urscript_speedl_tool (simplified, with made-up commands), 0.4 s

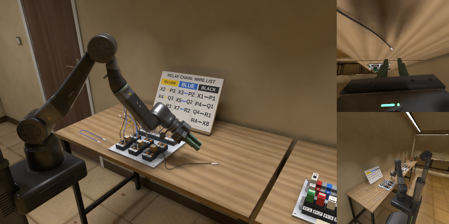R 101 593 989, 73 64 -23, 30 0 95, 26. Base. Camera 677, -2 39 92, 100 5 0

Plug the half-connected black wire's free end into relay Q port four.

speedl(in_tool([-0.015, -0.016, 0.081, -0.08, -0.08, -0.07]), a=5)
rq_move(196)
set_base([0.000, 0.000, 0.000])
